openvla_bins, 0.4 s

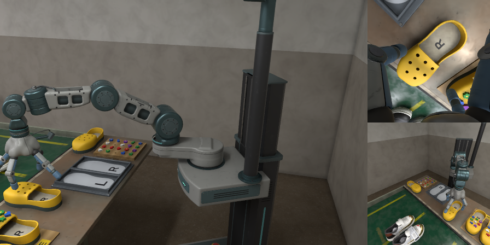R -560 189 1163, -1 93 37, -23 36 -91, 111, tips 0 -64 158, 124 0 138, 0 67 158, -124 0 138. Base. Camera 722, 2 -93 -37

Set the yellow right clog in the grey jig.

126 140 137 128 130 128 153 128 131 128 128 128 128 128 124 128 128 128 128 128 128 128
